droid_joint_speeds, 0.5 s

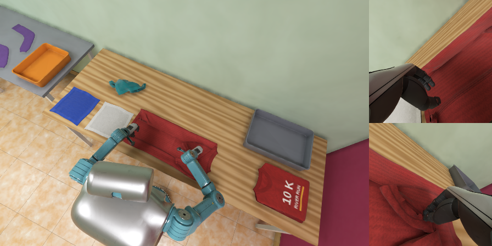R joints 44 31 -62 105 10 -92 83, 496 -174 28, 0 0 -100, 91 -42 0, 0, tips 14 41 125, 21 50 125, 2 49 125. L joints 3 25 -7 130 10 -84 25, 425 269 72, 5 1 -100, -100 -8 -5, 29, tips 15 -25 124, 21 -69 126, 4 -69 125. Torso joints 321. Base. Camera 77 -178 1296, 43 13 -90, 44 -90 8

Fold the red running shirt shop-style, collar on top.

[0.02, 0.03, 0.04, 0.12, 0.04, -0.11, -0.02, 1.00, 0.000, 0.000, 0.000, 0.000, 0.000, 0.000, 0.000, 0.000, 0.000, 0.00, 0.00, 0.00, 0.00, 0.00, 0.00, 0.00, 0.69, 0.000, 0.000, 0.000, 0.000, 0.000, 0.000, 0.000, 0.000, 0.000, 0.000, 0.000, 0.000, 0.000]
